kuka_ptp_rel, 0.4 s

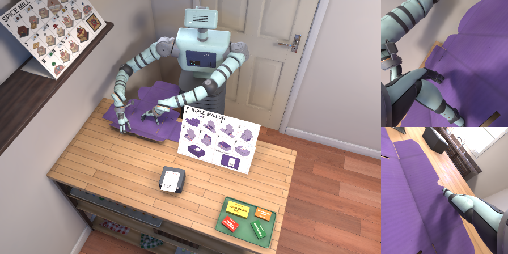R joints 23 60 -7 95 82 -77 25, 519 -412 915, -1 -1 -100, 98 21 -1, 0, tips 54 80 67, 20 71 88, 4 71 93. L joints 91 -8 -83 43 121 -49 -34, 437 -270 902, 13 -6 -99, 20 98 -3, 81, tips 12 11 103, 18 -89 104, 4 -90 105. Torso joints 269. Base. Camera 1622 236 2446, -60 -13 -79, -17 98 -3

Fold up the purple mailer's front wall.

R: PTP_REL {A1 -2.84, A2 4.15, A3 5.62, A4 -0.98, A5 23.64, A6 -6.95, A7 -26.91}
R: SET_index({index_x -0.6, index_y -2.9, index_z 0.2})
L: PTP_REL {A1 0.00, A2 -0.10, A3 0.08, A4 -0.24, A5 0.09, A6 -0.11, A7 -0.13}
L: GRIP(73.4)
L: SET_thumb({thumb_x 1.1, thumb_y -1.0, thumb_z 0.0})
